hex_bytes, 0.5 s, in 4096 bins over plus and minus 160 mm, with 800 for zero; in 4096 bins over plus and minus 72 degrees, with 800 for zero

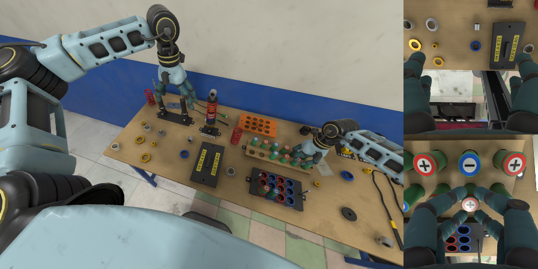R 452 571 270, 0 100 0, 94 0 -33, 8, tips 19 -12 131, 19 12 131, -19 12 131, -19 -12 131. L -93 331 397, 0 100 0, 95 0 -32, 112, tips 19 66 131, 19 -66 131, -19 -66 131, -19 66 131. Base. Camera 1447, 0 81 58, 100 0 0

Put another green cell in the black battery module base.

8047F77AC800800800FFF7F48437F18007DF7F48007D17F5800843801800800800800800800000800800800800800800800800800800800800800800800
